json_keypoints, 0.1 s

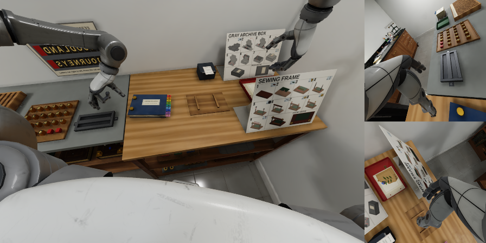R 666 -274 1236, 54 36 -76, -53 -55 -64, 60, tips 12 13 134, 25 88 135, 7 89 136, -11 89 131. L 464 417 1073, -1 0 -100, 74 -67 -1, 104, tips 9 10 133, 26 -112 135, 7 -113 135, -11 -44 71. Base. Head 9 57. Camera 125 12 1507, 53 9 -84, 16 -99 0
{"right": {"points": [601.8, -317.9, 1327.2, 687.3, -252.3, 1261.1, 644.8, -296.4, 1210.3], "thumb": [12.4, 12.7, 134.0], "index": [24.9, 88.2, 135.4], "middle": [6.8, 88.7, 135.6], "ring": [-11.4, 88.7, 130.8]}, "left": {"points": [465.4, 416.7, 1193.0, 510.4, 376.0, 1072.4, 418.4, 458.6, 1073.6], "thumb": [8.7, 10.5, 132.9], "index": [25.7, -112.4, 134.8], "middle": [6.8, -112.6, 135.4], "ring": [-10.8, -43.6, 71.0]}, "base": [0.0, 0.0, 0.000], "head": [0.161, 1.000]}

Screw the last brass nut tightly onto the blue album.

{"done": true}
